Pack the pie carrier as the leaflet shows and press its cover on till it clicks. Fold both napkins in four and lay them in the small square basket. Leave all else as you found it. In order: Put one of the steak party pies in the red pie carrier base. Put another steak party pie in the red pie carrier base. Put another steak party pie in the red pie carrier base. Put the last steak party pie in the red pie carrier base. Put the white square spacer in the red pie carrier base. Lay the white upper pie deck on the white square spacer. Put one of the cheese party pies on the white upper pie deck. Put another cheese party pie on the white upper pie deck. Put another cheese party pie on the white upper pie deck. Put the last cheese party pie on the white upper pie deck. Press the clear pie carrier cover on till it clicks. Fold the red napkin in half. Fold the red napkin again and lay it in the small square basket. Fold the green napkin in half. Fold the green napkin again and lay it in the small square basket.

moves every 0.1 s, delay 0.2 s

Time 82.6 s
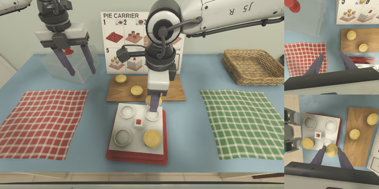C552 R509591310500600500508500600050e580503295 L441582343500600501599499513070e391523287 E500552

R500516497
R500513500
R500511500
hold
R499502500
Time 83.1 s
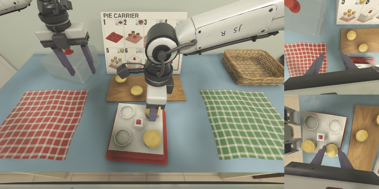C552 R509600307500600500508500600050e579506297 L441582343500600501599500513070e391523287 E500552

hold
hold
R500499500500500500517
hold
hold
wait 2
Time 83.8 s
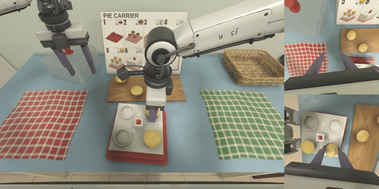C552 R509601307500600500508500600051e578507297 L441582343500600501599500513070e391523287 E500552

hold
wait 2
R500492501 L508502500500497500500
R501483501 L517504501500493500500
R502474500 L524505501500490500500
R503470499 L526505501500489500500
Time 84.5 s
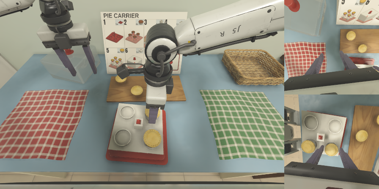C552 R509598307500600500508500600067e579507297 L443583343500600501599499517070e391523287 E500552

R509472499500502500500 L528505501500489500500
R517476498500505500500e518486487 L528505501500489500500
R527482496500510500500 L528506501500488500500
R536486495500514500500 L528506501500488499500
R542487495499515500500 L528506501500488499500
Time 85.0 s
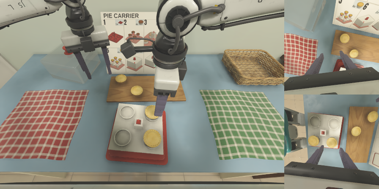C552 R514584306500600500513500599067e585500292 L458586343500600500593500537070e400523293 E500552

R544487495499515499500 L528506501500489500500
R544487494500516499500 L527507501500491500500
R544487494500516499500e536501468 L527507500501493500500
R545487495499515499500e534504467 L527507500501495500500
R545487495499515499500e532508468 L527508499500496499500
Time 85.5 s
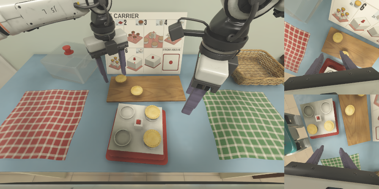C552 R537577303499600500541500591067e605499279 L473590344500600500583500555070e411524299 E500552

R543488495500515499500e528510469 L527510500500495499500
R540489495500514499500e524512471 L526511499500495500500
R534490496500511499500e519512476 L524513499500495500500
R527492497499509499500e513509482 L521517500501496500500
R520495498499507499500 L515523500
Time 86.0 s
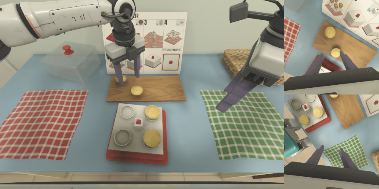C552 R560570300499600500564500577067e623504261 L487595343500600500578500563070e423526303 E500552

R514496499500505499500 L509526500500499499500
L504527501
R502499500 L501527500
L500523500
L500516501
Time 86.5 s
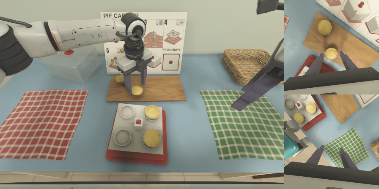C552 R568568299500600500571500570067e627508254 L493608343501600500576499565070e429533304 E500552

L500508500
hold
L500500500
hold
L500500500500500500480
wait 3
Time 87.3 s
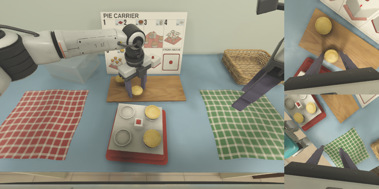C552 R568568299500600500571500570067e627508254 L493614343501600501576499565070e429536304 E500552

hold
hold
hold
hold
L500491500
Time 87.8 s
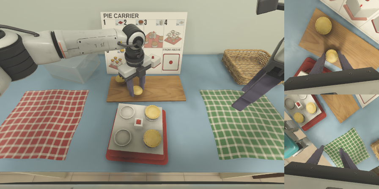C552 R568568299500600500571500570067e627508254 L493614343501600501576499565051e429536304 E500552

L500482500
L500474500
L500470500
L500467500
L500468498
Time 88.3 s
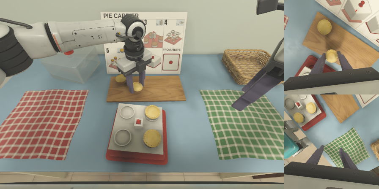C552 R568568299500600500571500570067e627508254 L493605343501600501576499565050e429533304 E500552

L498470493e497480498
L496475486e492482497
L493484474
L491494462
L489499456499500501500
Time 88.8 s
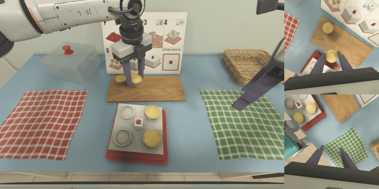C552 R568568299500600500571500570067e627508254 L492590339501600501576499565050e426524303 E500552

L489500454
L490500456
L491502460
L494510471
L497517482
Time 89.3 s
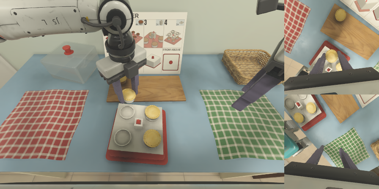C552 R568568299500600500571500570067e627508254 L486589316500600501576499565050e414521300 E500552

L498518491
L499516497
L500514500
L500511500
L500507500
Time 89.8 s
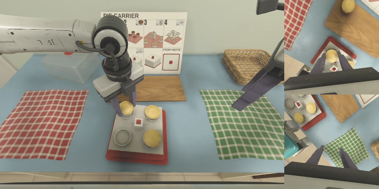C552 R568568299500600500571500570067e627508254 L485597309500600500576500565050e410525299 E500552

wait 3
L500499500500500500517
hold
L500500500
hold
hold
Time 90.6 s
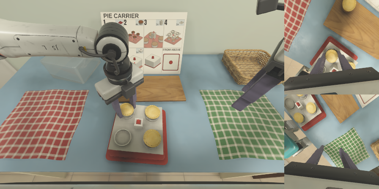C552 R568568299500600500571500570067e627508254 L485600309500600500576500565050e411527299 E500552

hold
hold
hold
L500491500
L500482500
L500474503
